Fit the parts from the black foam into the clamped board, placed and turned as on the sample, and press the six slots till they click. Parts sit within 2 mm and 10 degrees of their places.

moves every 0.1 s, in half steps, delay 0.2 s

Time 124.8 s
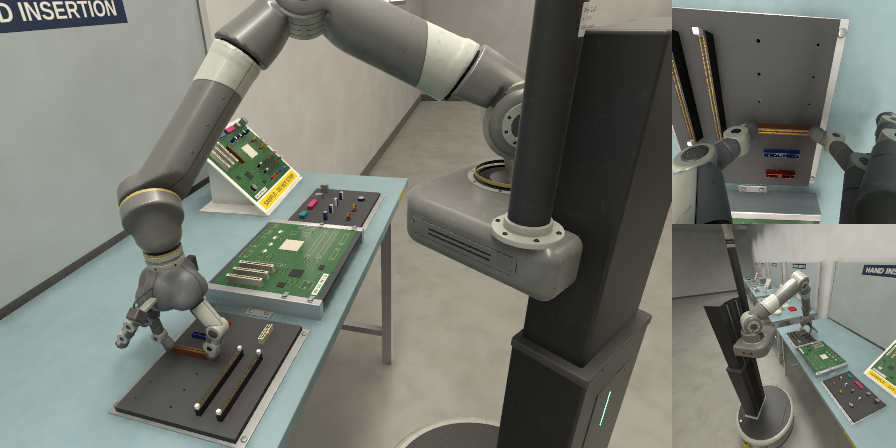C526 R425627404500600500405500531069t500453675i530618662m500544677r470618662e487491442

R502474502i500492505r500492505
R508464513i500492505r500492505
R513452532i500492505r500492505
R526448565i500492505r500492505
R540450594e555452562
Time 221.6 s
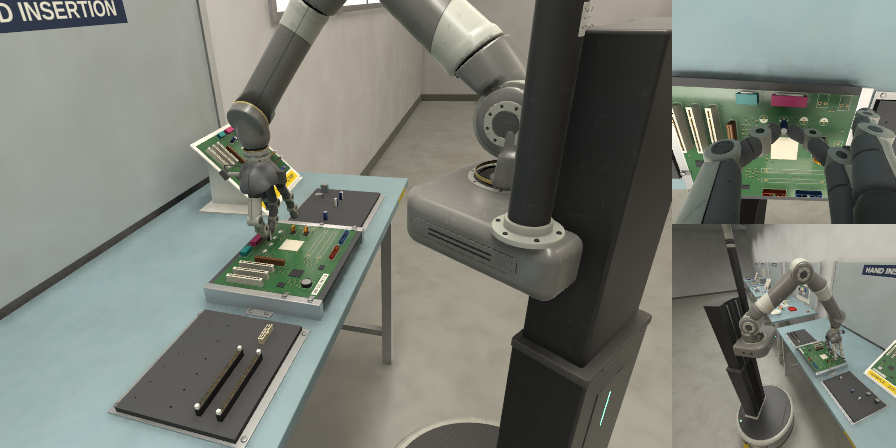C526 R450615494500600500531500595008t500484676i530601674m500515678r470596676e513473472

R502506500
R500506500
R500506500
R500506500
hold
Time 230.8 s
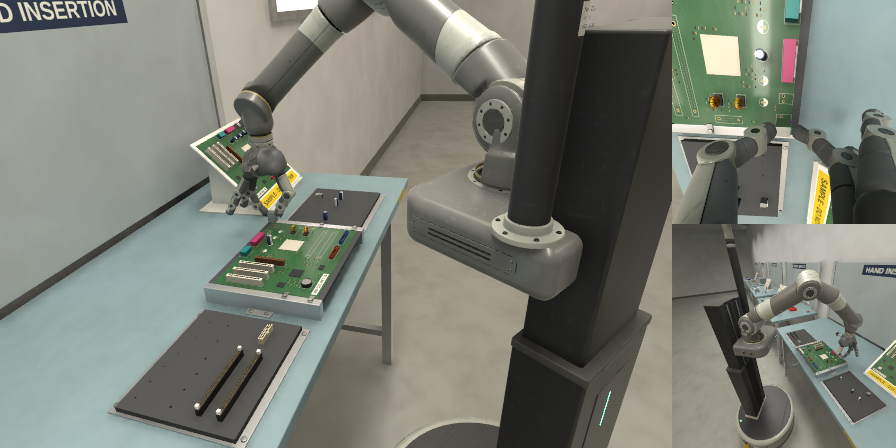C526 R449614519501600500405501531020t500478676i530608670m500521678r470599675e524486495

hold
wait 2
R502504500502500502500
R504508499501500504500
R502508500
R500506500
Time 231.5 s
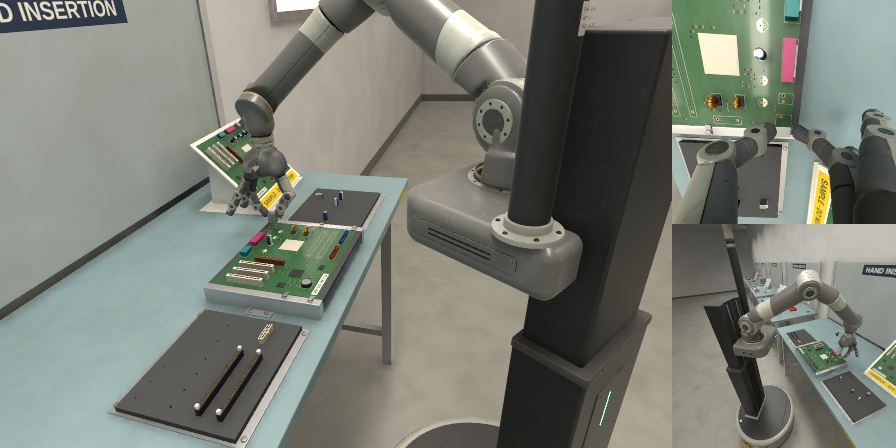C526 R449615519499600500405499531020t500478676i530608670m500521678r470599675e524486495

R500506500
R500506500
R500506500
R500506500
hold
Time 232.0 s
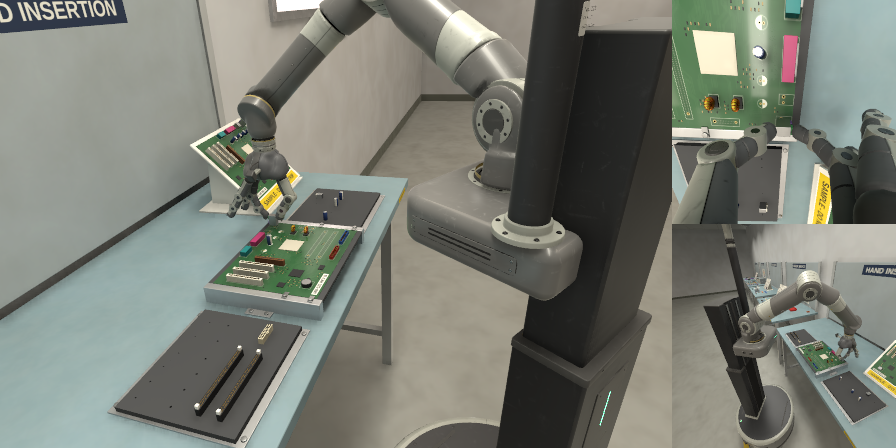C526 R449617519499600500405499531020t500478676i530608670m500521678r470599675e524486495

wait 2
Rt500503499m500496499
Rt500501500m500499500
Rt500498500m500501500
Rt500497500m500503500
Rt500496500m500504500
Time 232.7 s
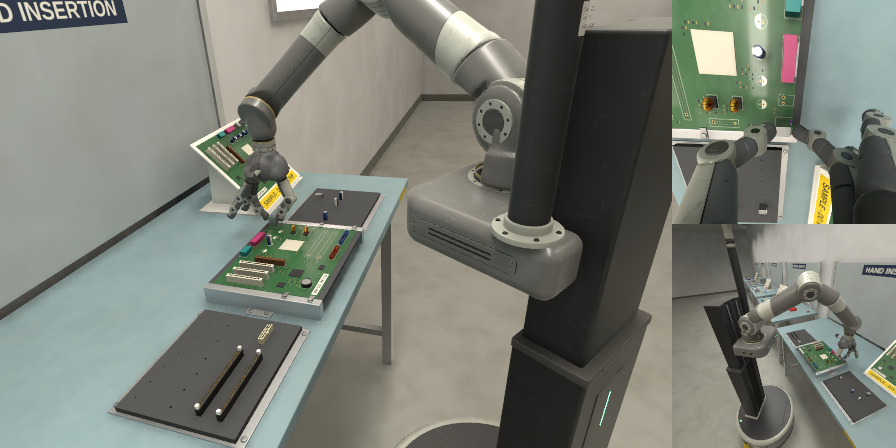C526 R449617519499600500405499531020t500478676i530608670m500521678r470599675e524487495

Rt500496500
Rt500496500i500506496r500510494
Ri500509494r500515491
Rm500501500r500516490
Ri500506495r500514490
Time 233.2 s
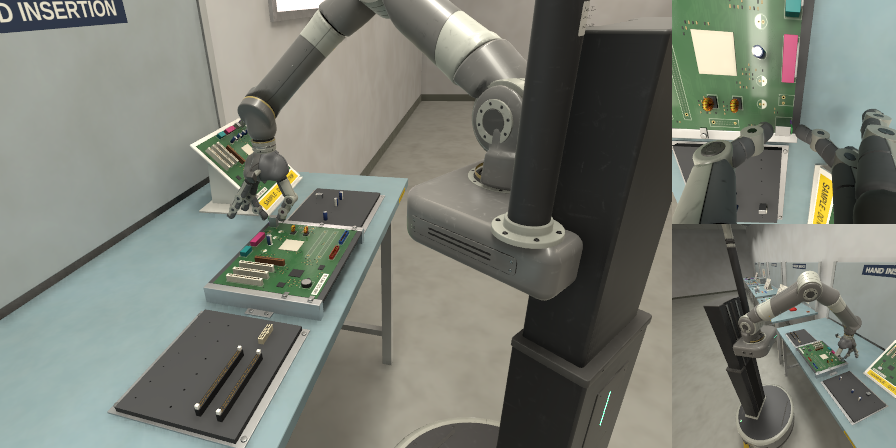C526 R449617519499600500405499531029t500473676i530609670m500526678r470600674e524487495

R500496500i500505496r500510492
R500488498i500505496r500508493
R505480509i500505496r500506495
R514478527i500505496
R526482551i500505496
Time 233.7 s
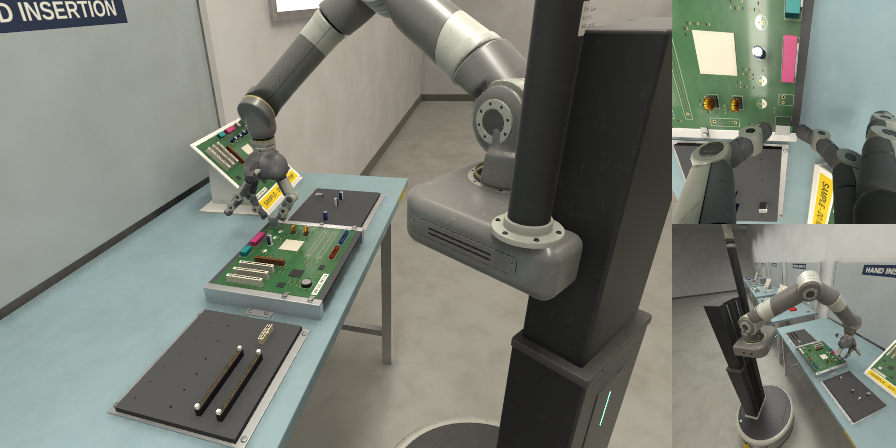C526 R449616519499600500405499531032t500471676i530616664m500526678r470621660e524486495

R539486575i500505496
R546492592i500505495
R550498603500502500500e535526536
R552504606e532534538
R554508604500500498500e527536535
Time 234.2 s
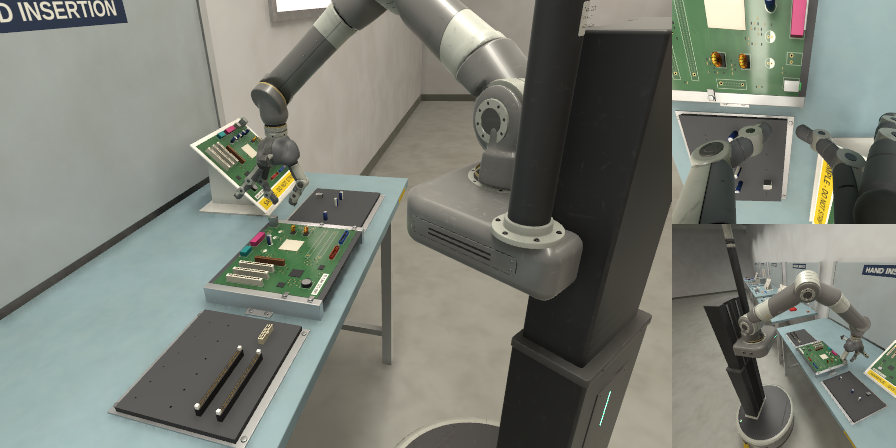C526 R456612533499600500405499530032t500471676i530622660m500526678r470625657e531486499

R552512604500500498500
R550518603
R547526595
R540534579
R528534555
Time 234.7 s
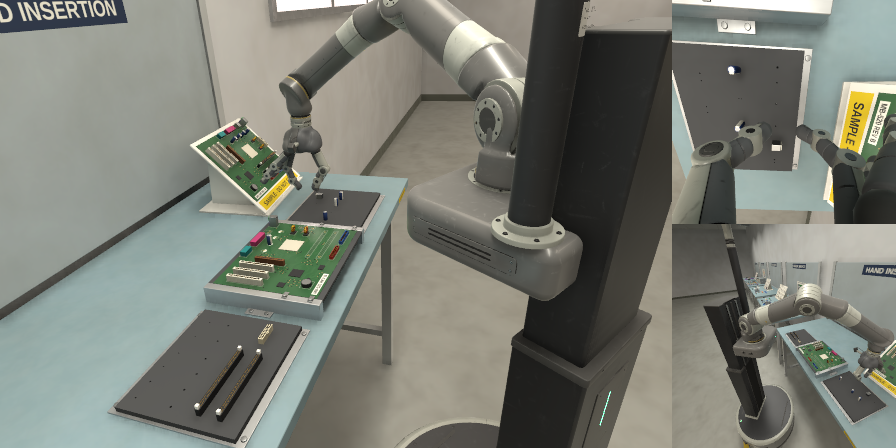C526 R472614565500600500405500531032t500471676i530625656m500526678r470625657e538498509

R514530527
R503520509
hold
R500500500
hold
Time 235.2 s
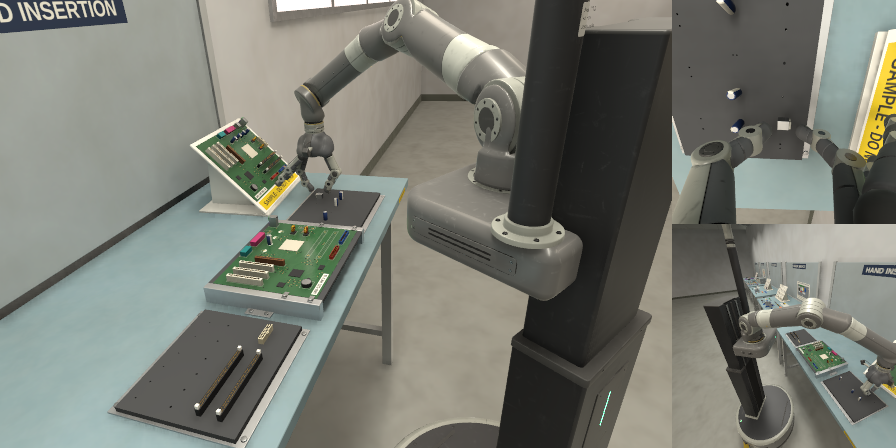C526 R478623578499600500405500531032t500471676i530625656m500526678r470625657e539508514

hold
hold
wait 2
R500506500
R498512500498500498500
R498516500
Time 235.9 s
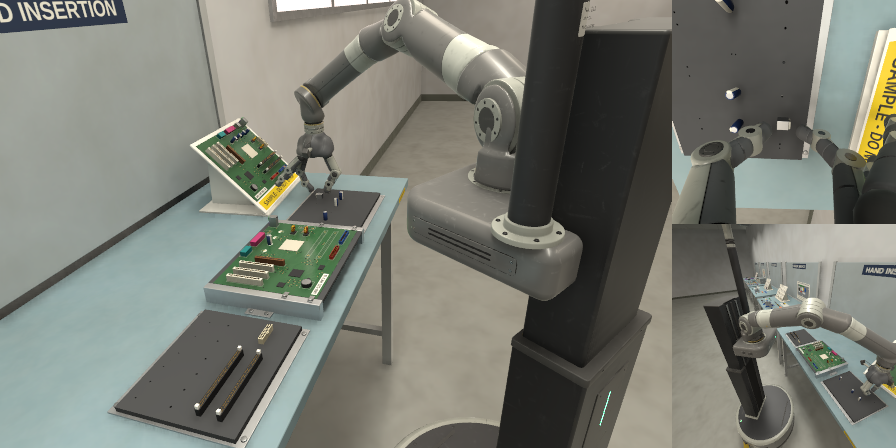C526 R478623578500600500405499531032t500471676i530625656m500526678r470625657e539508514

R500516500
R500510500
R500506500
hold
hold
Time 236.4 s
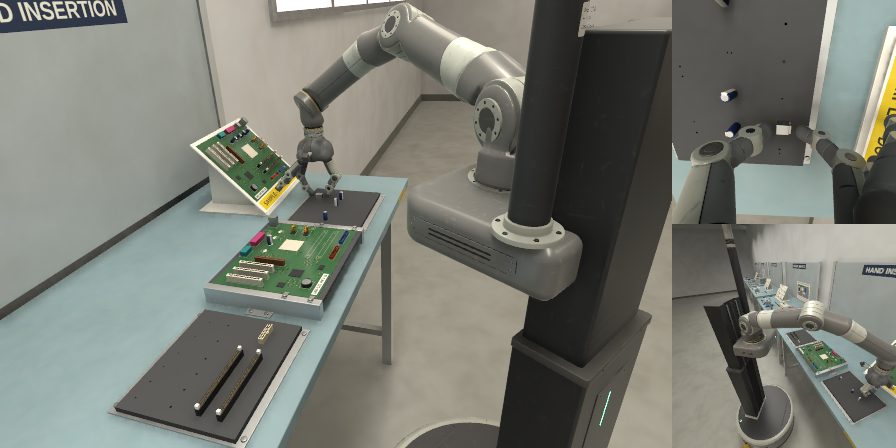C526 R478626578501600499405501531032t500471676i530625656m500526678r470625657e538511514

hold
Rt500505500m500494500
hold
Rt500505500m500494500
Rt500505500m500494500
Rt500505500m500494500
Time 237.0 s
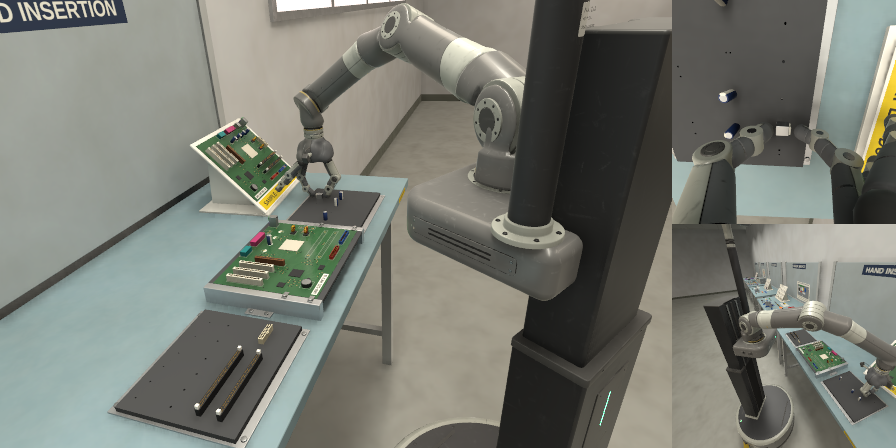C526 R478627578501600499405501531025t500474676i530625656m500523678r470625657e538511515

Rt500505500m500494500
Rt500502499i500499501m500496498
Rt500504498i500495504m500492496r500497503
R500498500t500505497i500493506m500490495r500491507
R500492500t500507498i500492506r500491508
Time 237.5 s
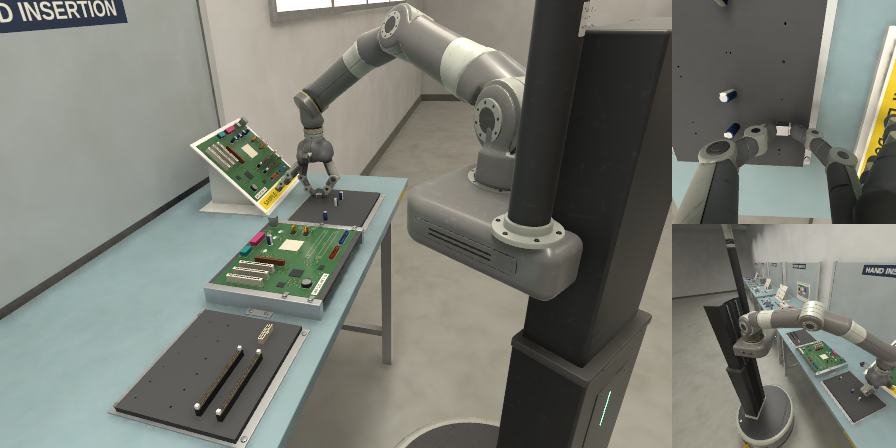C526 R478627578501600500405501531017t500478676i530624657m500518679r470625657e538511515

R500484500i500492506m500491497r500492506
R500478500t500507498i500492506r500492506
R499466496i500492505r500492506
R496450489i500492505r500492505
R488432472i500492505r500493504e511450484
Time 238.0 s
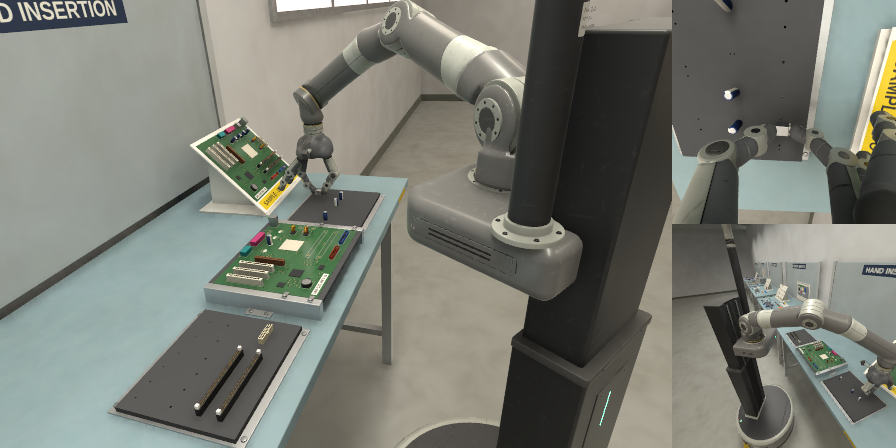C526 R478623578500600500405501531016t500478676i530613666m500518678r470612667e538509514

R474418447i500493504r500497502
R462420423i500493504r500495503
R453434403i500493504r500495503
R447452390i500494503r500498501
R444468386i500494503r500499500
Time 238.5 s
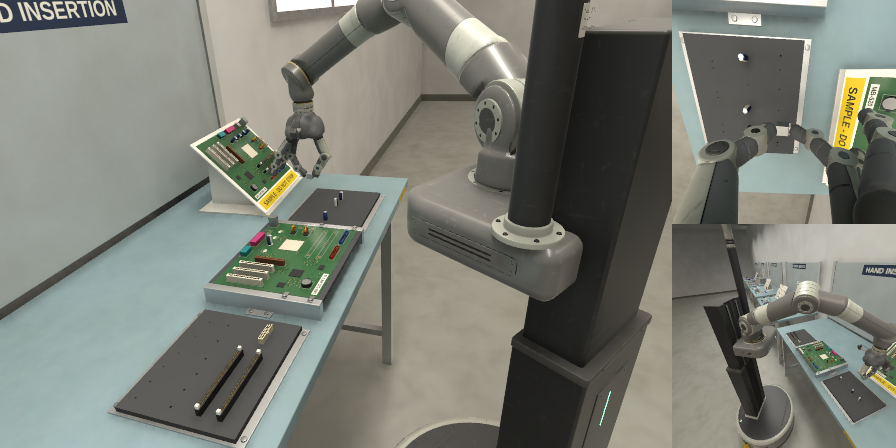C526 R471603564500600500405500531016t500478676i530602672m500518678r470604673e539493508

R444486386r500499500
R444500384e473474467
R444518386r500496502e468486473
R445536390500500500500e459500475
R453556403
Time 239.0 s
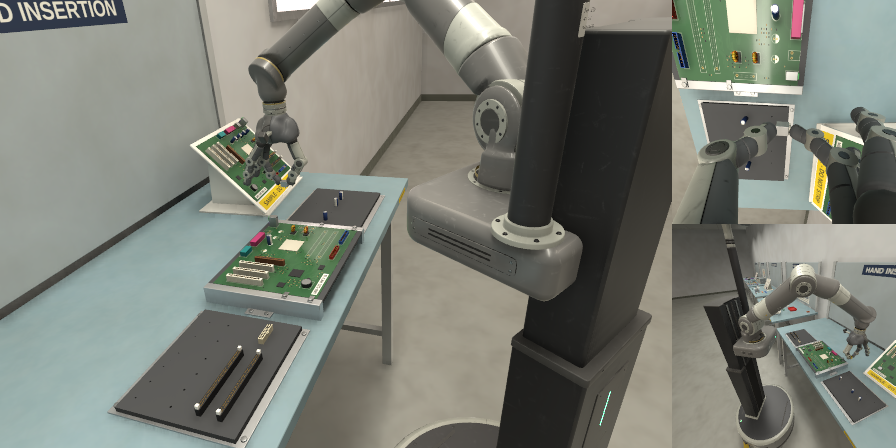C526 R456598531500600500405500531016t500478676i530595676m500518678r470601674e533480496

R465572428
R479568456r500498501
R491552478
R499530494
hold
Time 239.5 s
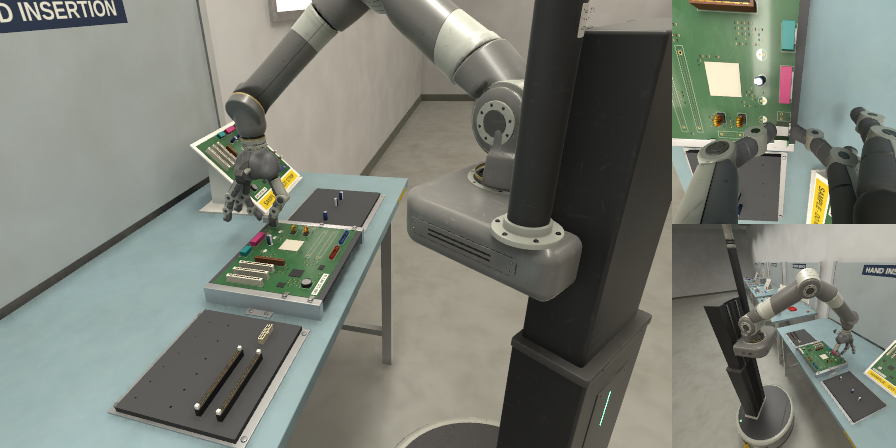C526 R446615511501600500405501531016t500478676i530595676m500518678r470597676e521484491

hold
hold
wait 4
R500504502
R498508502498500498500
R498510500
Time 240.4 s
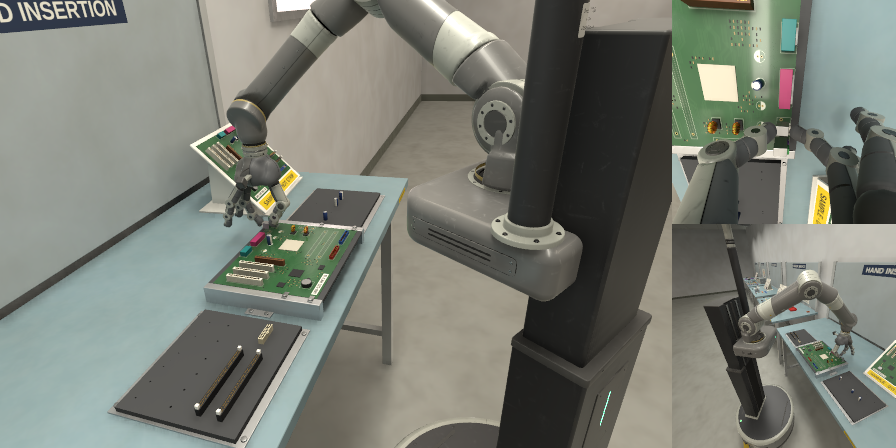C526 R446617511501600500405501531016t500478676i530595676m500518678r470596676e520486492

R500508500
R502504500
R502504500
R500506500
R500506500
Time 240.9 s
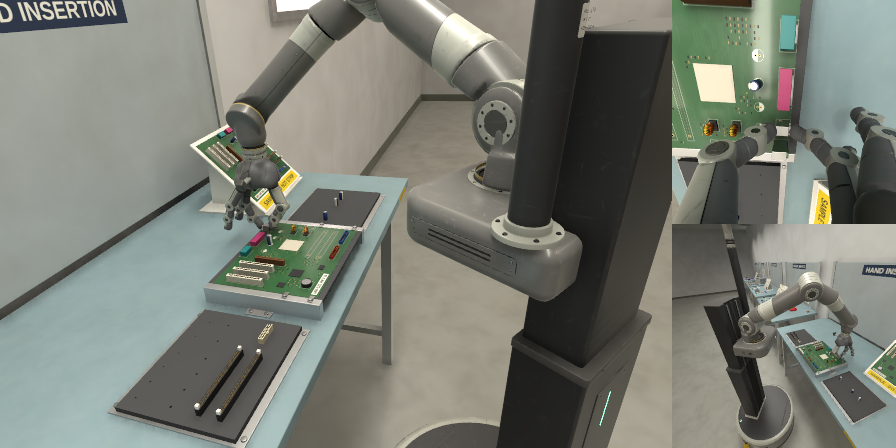C526 R446619511502600499405502531016t500478676i530595676m500518678r470596676e519488493

R500504500
hold
hold
Rt500503499m500496499
Rt500499500m500499500
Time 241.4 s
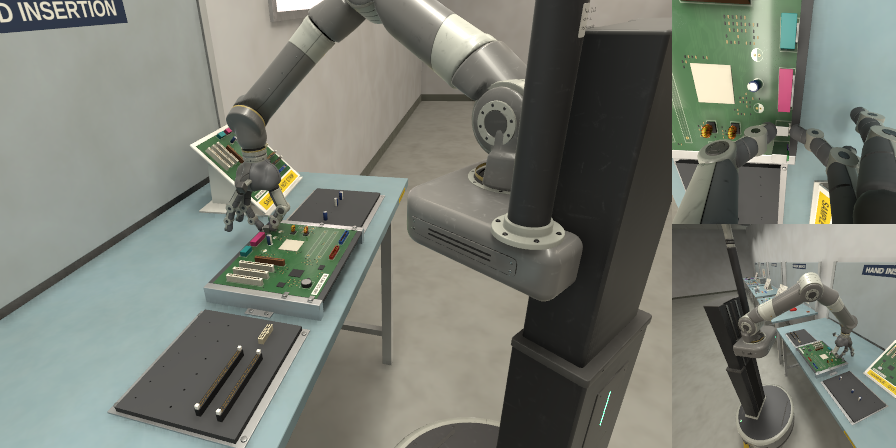C526 R446620511502600499405502531016t500478676i530595676m500518678r470596676e519489493

Rt500498500m500501500
Rt500497500m500503500
Rt500496500m500504500
Rt500495500i500508496m500507500r500508496
Rt500497500i500519490m500505500r500516490
Ri500520488r500521487
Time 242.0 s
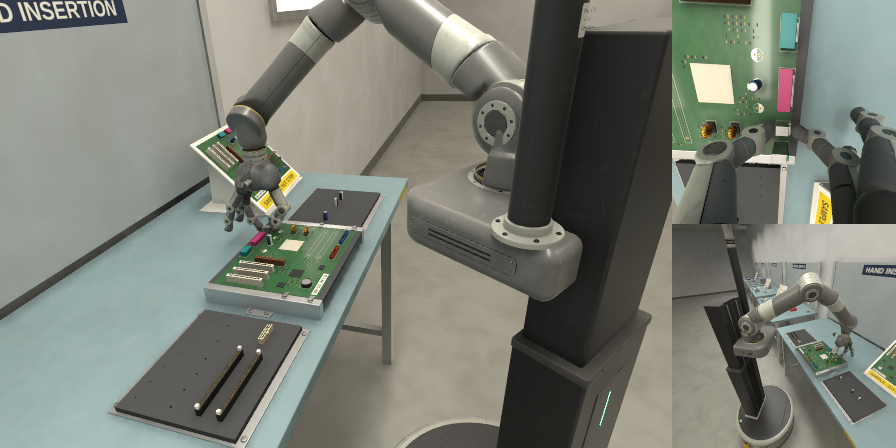C526 R446620511502600499405502531024t500474676i530595676m500521678r470597676e519489493

Ri500518488r500519487
Ri500512490r500513490
R500494500i500509493r500507494
R500486500
R502476502i500503498r500504496
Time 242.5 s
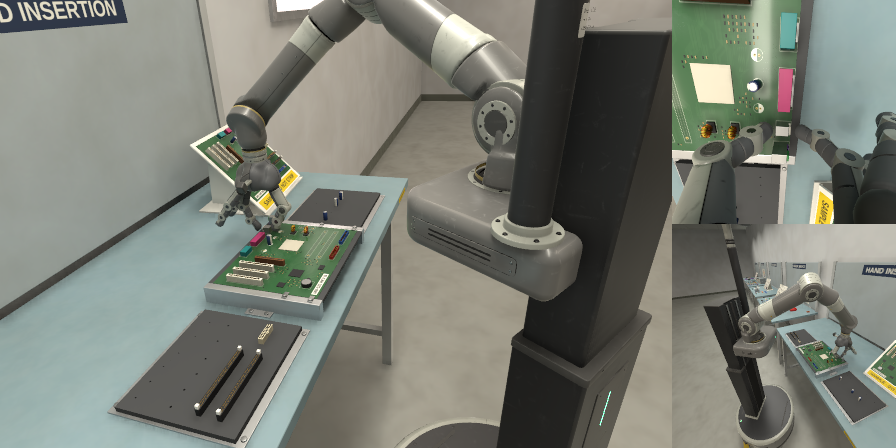C526 R446620511502600499405502531030t500472676i530620660m500525678r470621660e519489493

R505464505i500501499
R518458517r500503497
R538460539r500503497
R557466562500500500500i500503497
R570474578e561484524
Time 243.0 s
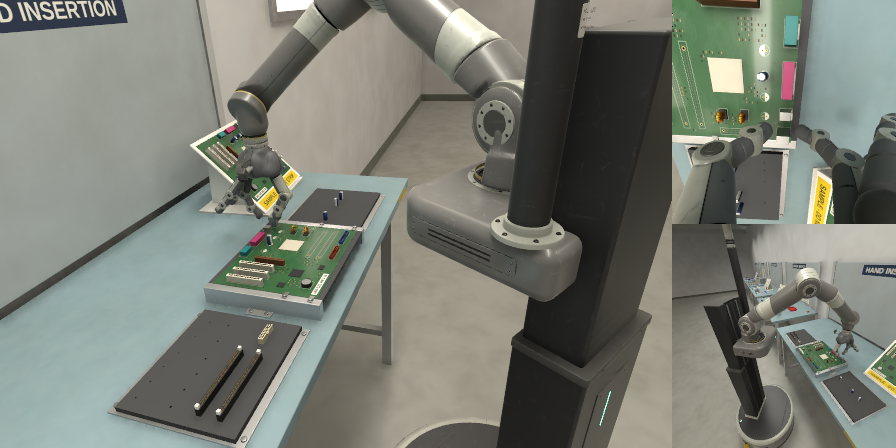C526 R448612514501600500405501531030t500472676i530622659m500525678r470621660e522484492

R578486583i500504496r500503497
R579494586500500502500
R579502588
R579508586r500503497
R579516586i500504496
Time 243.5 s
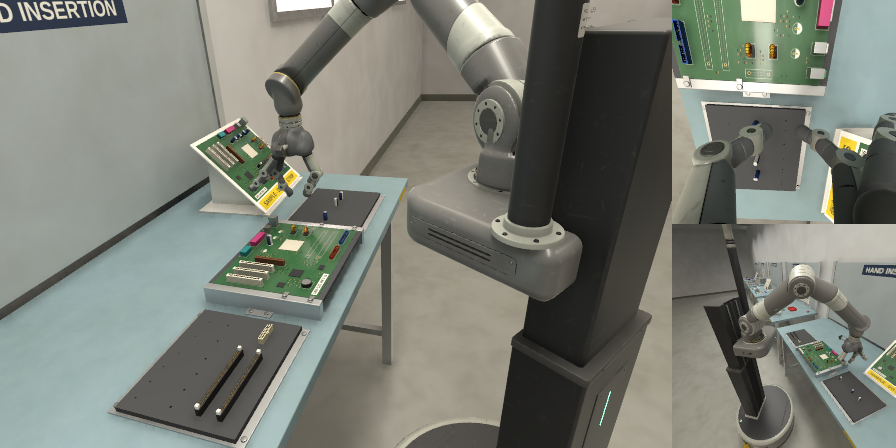C526 R468607536500600500405500531030t500472676i530622659m500525678r470620661e538480498

R577526585r500503497
R567536572r500503497e537532534
R550544555502502500500r500503497
R531544533r500503497
R512536512
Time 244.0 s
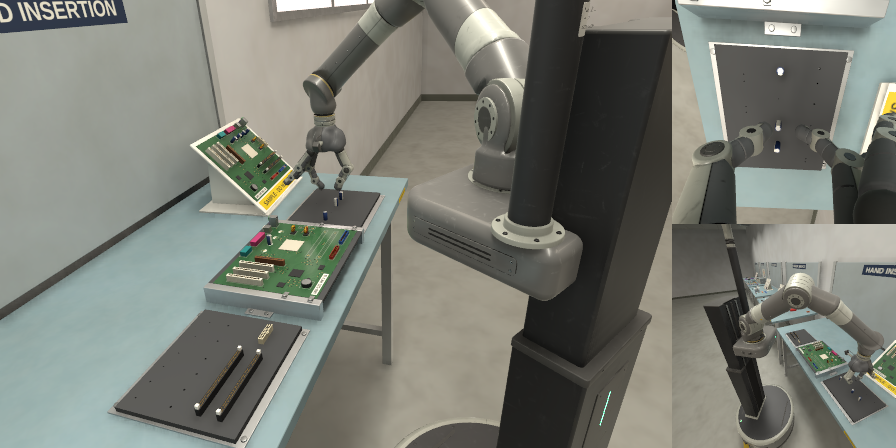C526 R489614558500600499405500531030t500472676i530622660m500525678r470618663e549486506

R502522502
hold
hold
Rr500506495
R500500500
hold
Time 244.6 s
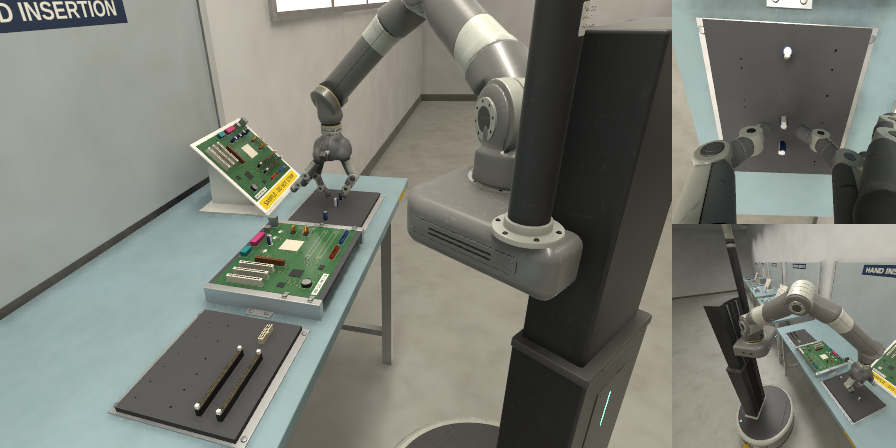C526 R491621561500600500405500532030t500472676i530622660m500525678r470616665e550491510

Rr500505496
Rr500505496
Rr500505496
Rr500504496
hold
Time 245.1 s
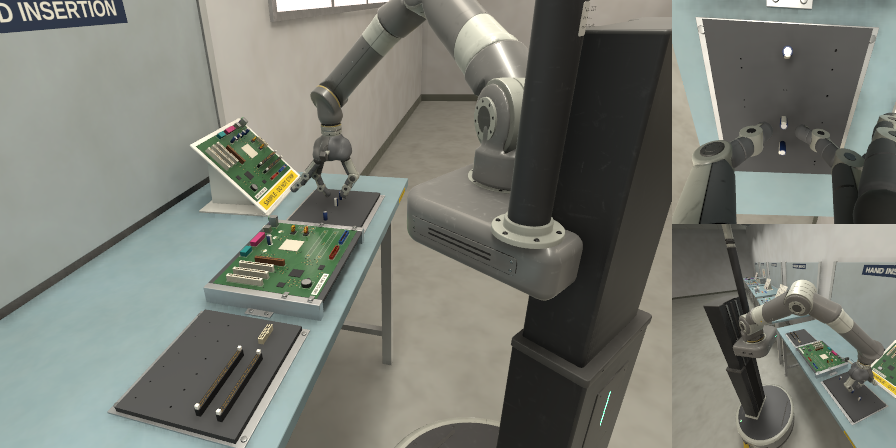C526 R491621561500600500405500532030t500472676i530622660m500525678r470620661e550491510

R500502500t500502499i500503497m500497499
R500508500t500505499i500501499m500493498r500498502
R500514500t500501500i500503497m500498500r500501500
R500516500t500503499i500502498m500495499r500498502
R500512500t500502501i500504496m500500501r500501499
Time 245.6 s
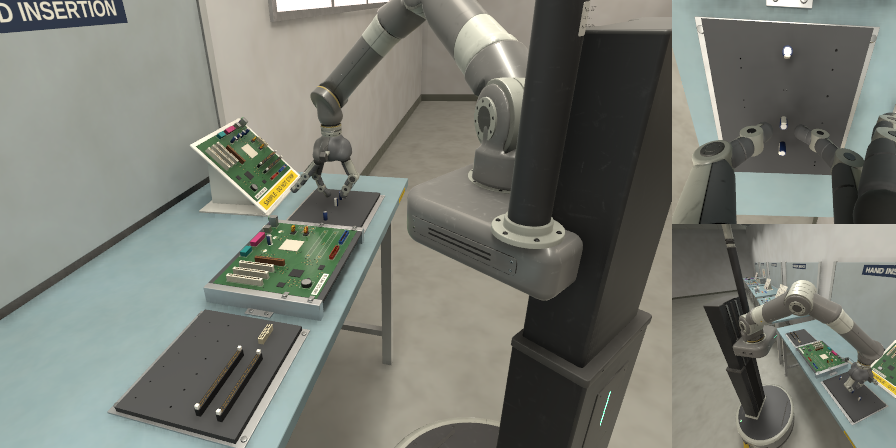C526 R491621561500600500405500532026t500474676i530621660m500523678r470624657e550491510

R500508500t500502500i500503497m500497500
R500504500i500505496m500501501
Ri500503497r500504497
hold
Ri500505496r500502498
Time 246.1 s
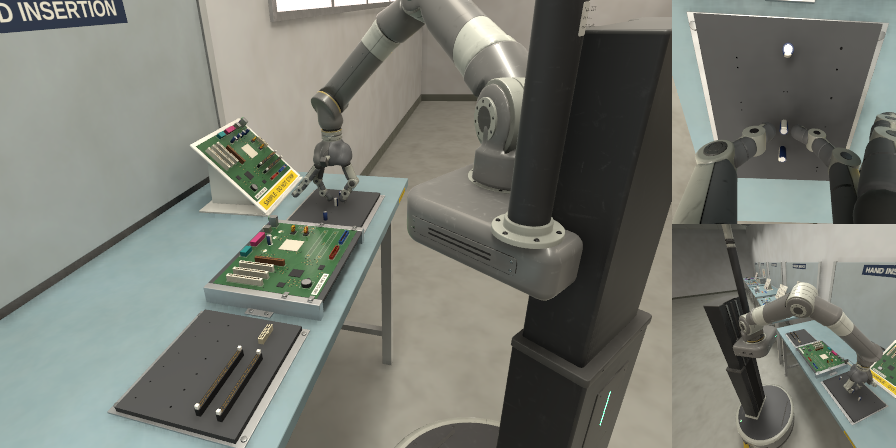C526 R492624561500600500405500532020t500476676i530620661m500520678r470622660e550493511

Ri500505496
Rt500504500m500495500
Ri500503497
Rt500504501m500494500
Rt500504501m500494500
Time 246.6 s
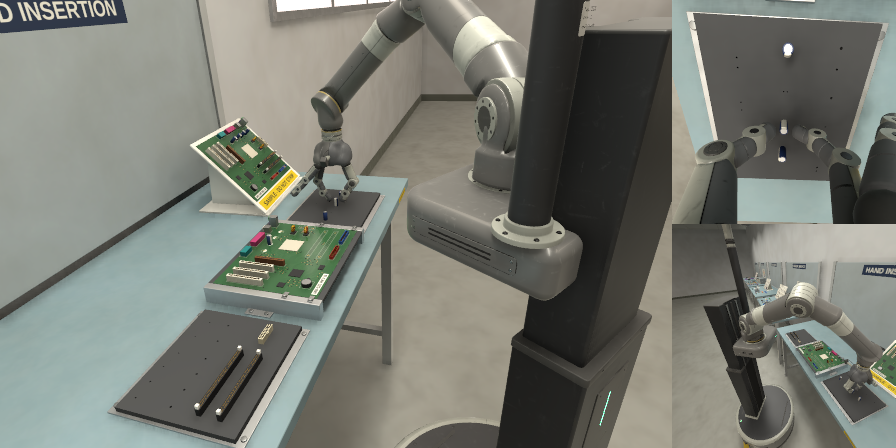C526 R492624561500600500405500532020t500477676i530623658m500520678r470625657e550493511

Rt500505500m500494500
Rt500506500m500494500
Rt500503499i500499501m500495498r500499501
Rt500505497i500493506m500491495r500494505
R500498500t500505497m500490495r500493506
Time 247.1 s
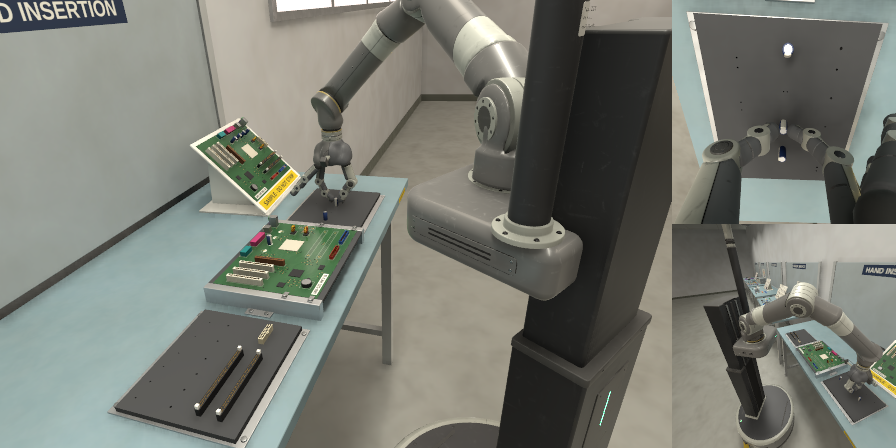C526 R492624561500600500405500532009t500482677i530625657m500514679r470625657e550493511

R500492500t500508497i500492506m500489496r500493506
R500484500i500492506r500492506
R500478500i500492506r500492506
R495474493500506500500i500492505r500492506
R487468482500516500500i500492505r500492505
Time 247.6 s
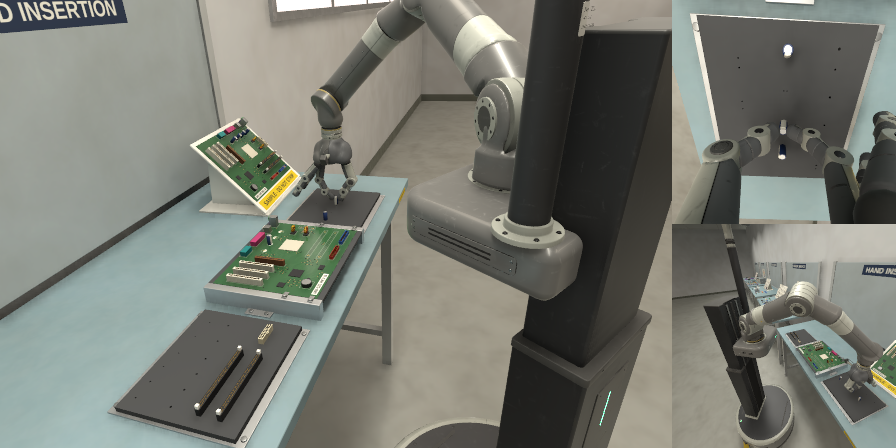C526 R492623561500600500405500532007t500482676i530616664m500513678r470617664e550492510

R474466463500530500500i500492505r500492505
R461468441498550500500i500492505r500494504
R447474427498564500500i500492505r500493504
R440480417500572500500
R437486411500578500500i500496502r500498501e451468454
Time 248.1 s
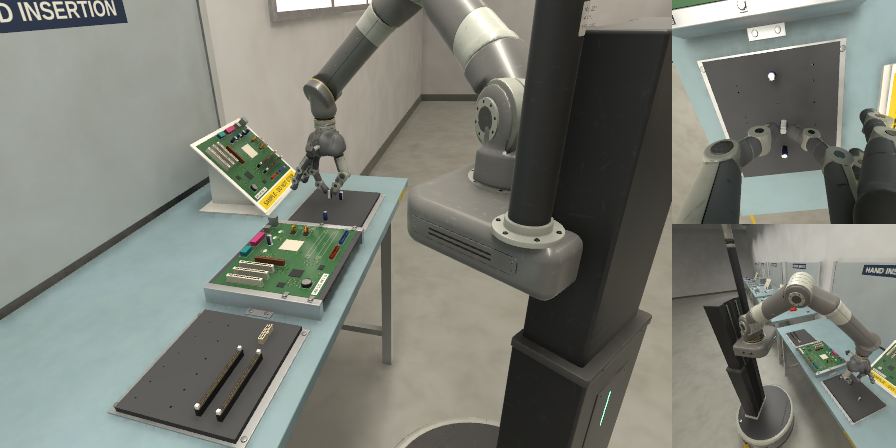C526 R486614553500600500416500554007t500483676i530604672m500513679r470605672e546484504

R437490411500578500500r500498501e449474453
R437494411498578500500e443480450
R435498411498580500500e442484448
R435502413500578500500i500499500e442490448
R446510422500566500500e448496455
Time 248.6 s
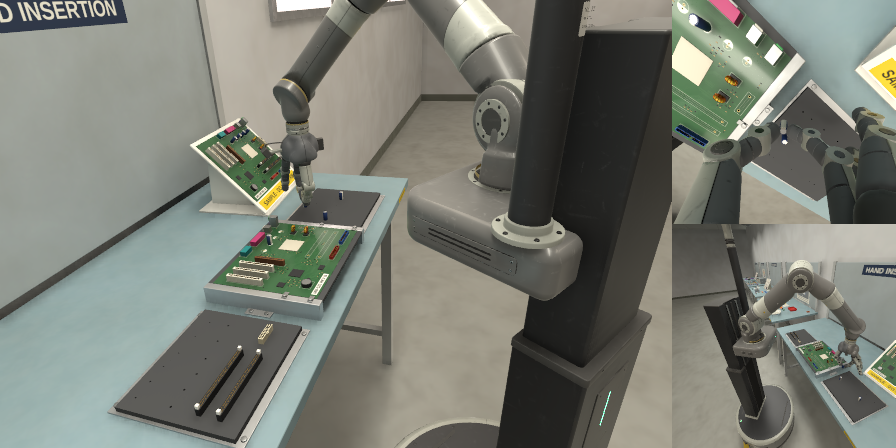C526 R469611529500600500473500596007t500483676i530597676m500513679r470600674e532476491

R459514441500552500500e459502467
R475516466500532500500i500498500r500499500
R488518484500516500500
hold
R500504500500502502500r500497501
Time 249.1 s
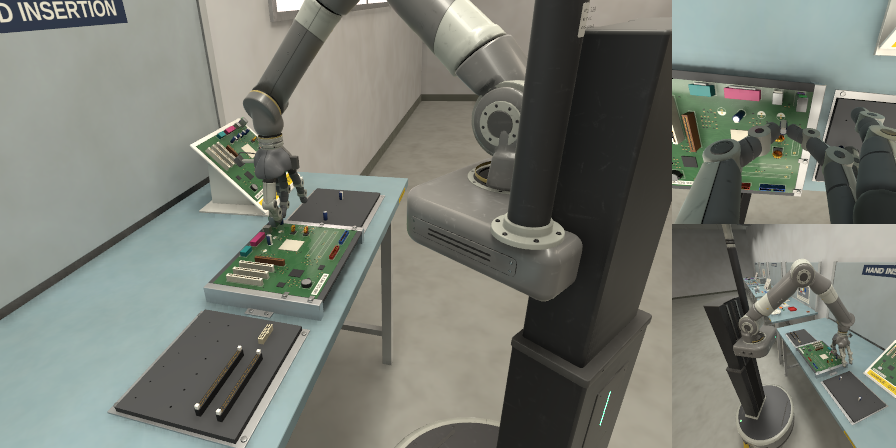C526 R456613511501600500529500596007t500483676i530595676m500513679r470599675e519475480

R500500500
hold
hold
hold
hold
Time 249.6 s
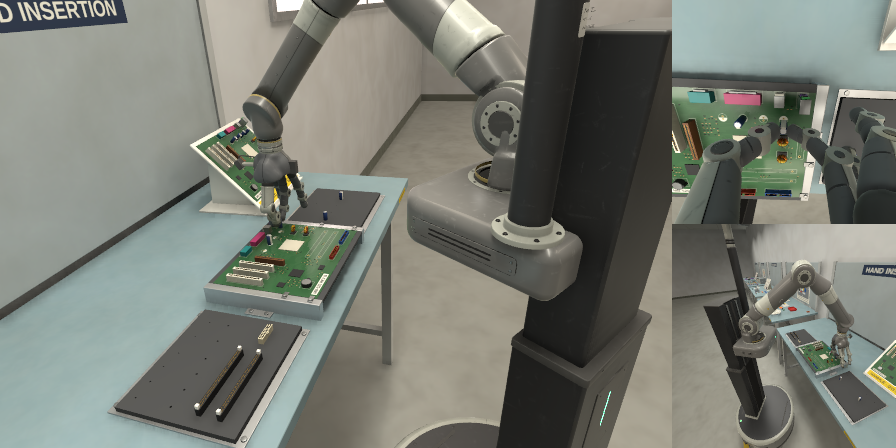C526 R455615510500600500532500595007t500483676i530594676m500513679r470596676e518476480

R500504500498500500500
R500508500496500499500
R502508502496500501500
R502506502
R502506500
R500506500
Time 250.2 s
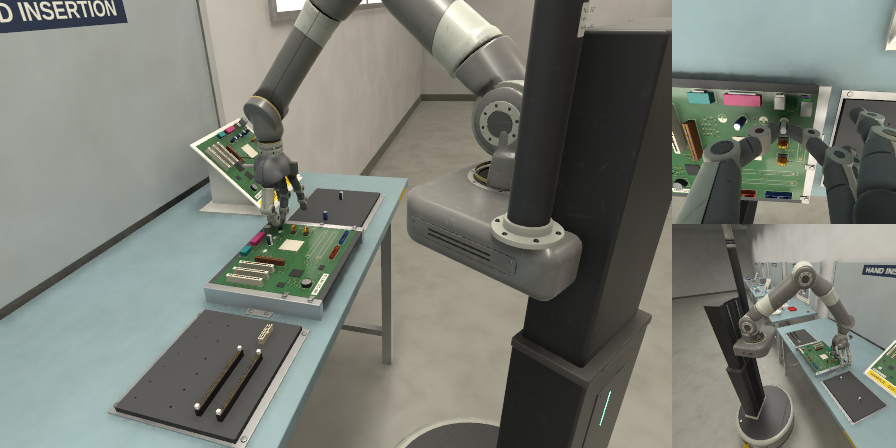C526 R455616510500600498532502595007t500483676i530594676m500513679r470596676e518477482

R500506500
R500506500
hold
hold
hold
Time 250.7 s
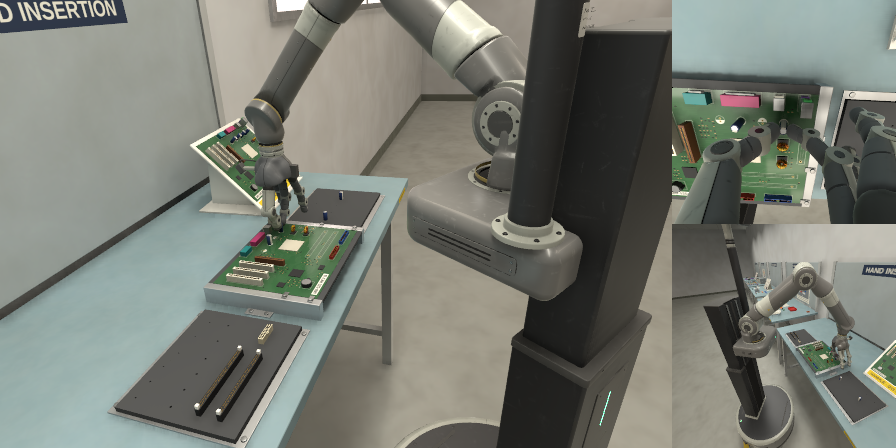C526 R455618510499600497532503595007t500483676i530594676m500513679r470596676e518478482

Rt500505499m500491497
Rt500502499m500497499
Rt500499500m500501500
Rt500498500m500502500
Rt500497500m500503500
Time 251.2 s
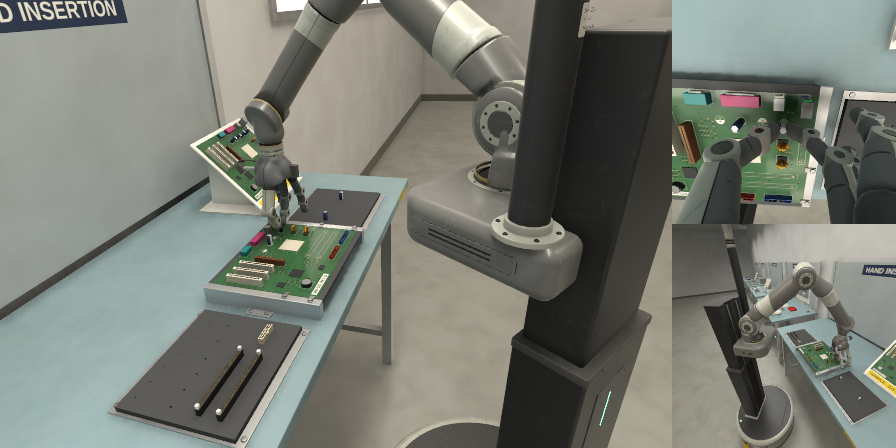C526 R455618510499600498532503595008t500482676i530594676m500514679r470596676e518478482

Rt500496500m500504500
Rt500494499i500513493m500506499r500514492
Rt500497499i500517491r500520489
Ri500522488r500520488
Ri500515491m500501500r500516489
R500498500i500512491r500510492
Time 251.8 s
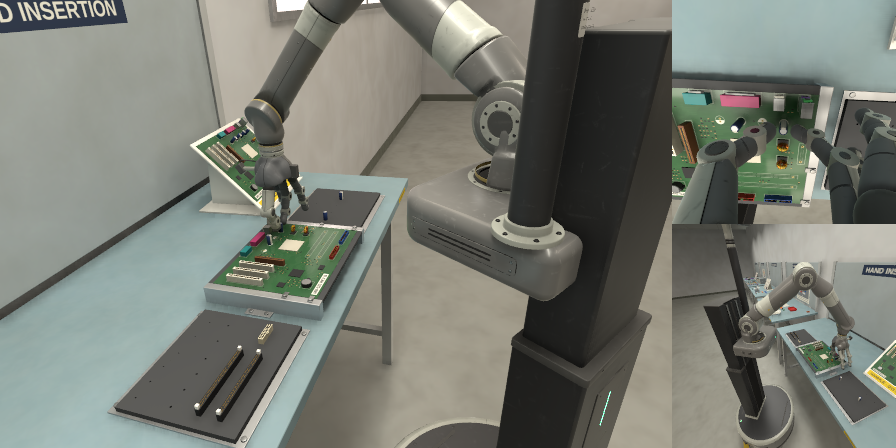C526 R455618510499600498532503595020t500477676i530603671m500520678r470606670e518478482

R500492500i500507494r500507494
R502484502i500507494
R513474510500494500500i500508493r500502498
R526470525500486498500i500504496r500503497
R549474546500474498500
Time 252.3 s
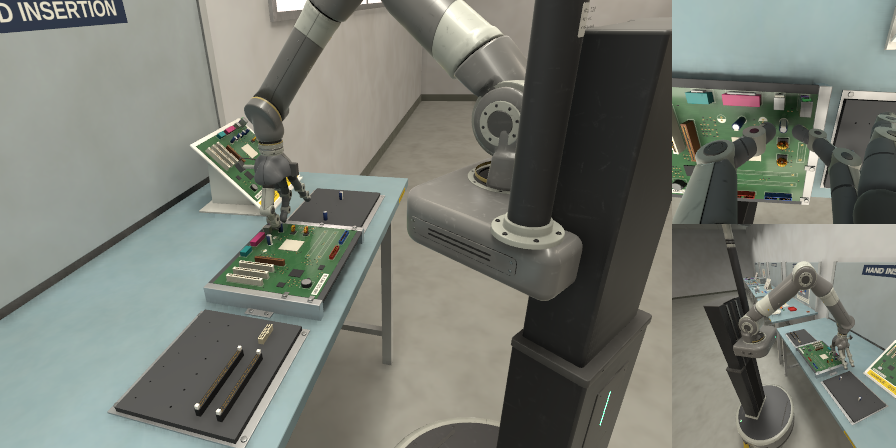C526 R455616510499600498532502595021t500477676i530621660m500521678r470622659e518477482

R568484566502464500500
R582498580502458500500r500504496
R588512583502454500500
R575528573500460500500e553518549
R558538556500470500500e537526545
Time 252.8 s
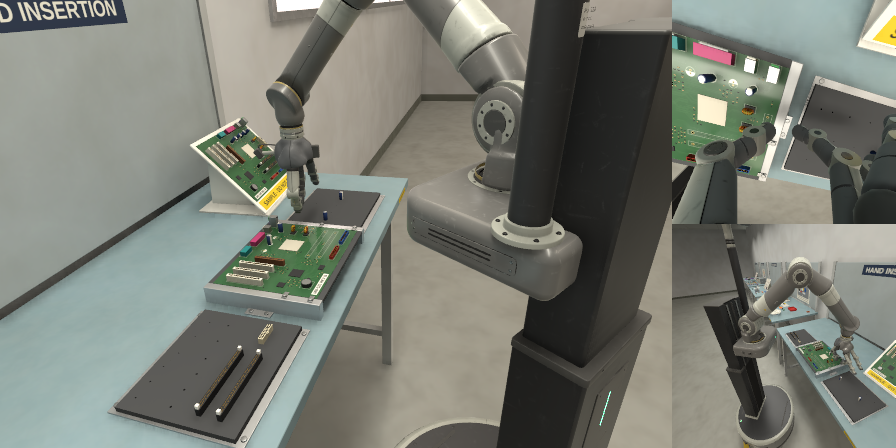C526 R470611525500600499505501600021t500477676i530625657m500521678r470622659e530473487

R535538532502482500500e518524529
R514530512502492500500e501518516
R504518503
hold
hold
